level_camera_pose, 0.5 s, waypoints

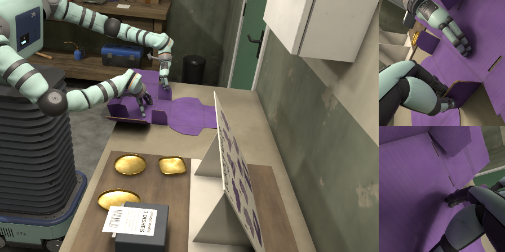R -118 648 1150, 31 95 -2, 10 -1 100, 81, tips 11 -16 100, 16 95 101, 3 95 103. L -44 595 1278, 24 97 0, 0 0 100, 1, tips 13 -30 105, 18 -43 106, 4 -44 106. Base. Camera 657, 5 53 85, 99 -10 0
R471662538531595498510499600081t500500500i500500500m500500500 L489649570524597500500500600001t500500500i500500500m500500500 B500500500

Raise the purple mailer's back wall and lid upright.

R471664537531595497510500600081t502507503i502496502m501498501 L485647569536593500500500600000t502482493i499510495m500506497
